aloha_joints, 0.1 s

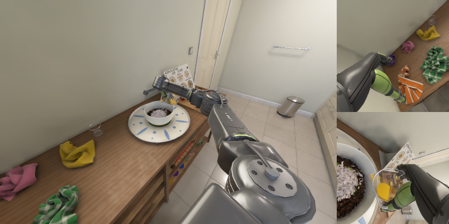R joints 81 48 -77 65 31 -76 43, 638 -512 212, -7 -45 -89, 86 -48 18, 96, tips 15 -6 124, 20 116 118, 4 106 126, -13 102 124, -28 101 104. L joints 49 113 -5 108 114 -90 15, 292 439 468, 0 0 -100, -100 0 0, 96, tips 15 12 123, 21 -106 124, 4 -106 125, -13 -107 122, -28 -104 102. Torso joints 461. Base. Head -40 37. Camera 89 -56 614, 61 -51 -61, -64 -77 0
[0.856, 1.977, -0.092, 1.891, 1.990, -1.567, 0.258, 1.00, 0.015, 0.012, 0.123, 0.021, -0.106, 0.124, 0.004, -0.106, 0.125, -0.013, -0.107, 0.122, -0.028, -0.104, 0.102, 1.420, 0.843, -1.341, 1.128, 0.546, -1.332, 0.757, 1.00, 0.015, -0.006, 0.124, 0.020, 0.116, 0.118, 0.004, 0.106, 0.126, -0.013, 0.102, 0.124, -0.028, 0.101, 0.104, 0.461, 0.000, 0.000, 0.000, -0.697, 0.649]

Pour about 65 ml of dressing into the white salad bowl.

[0.858, 1.977, -0.094, 1.891, 1.990, -1.567, 0.258, 1.00, 0.015, 0.012, 0.123, 0.021, -0.106, 0.124, 0.004, -0.106, 0.125, -0.013, -0.107, 0.122, -0.028, -0.104, 0.102, 1.422, 0.842, -1.342, 1.130, 0.543, -1.337, 0.756, 0.91, 0.013, 0.029, 0.126, 0.018, 0.093, 0.125, 0.006, 0.080, 0.126, -0.012, 0.099, 0.124, -0.028, 0.101, 0.104, 0.461, 0.000, 0.000, 0.000, -0.697, 0.649]
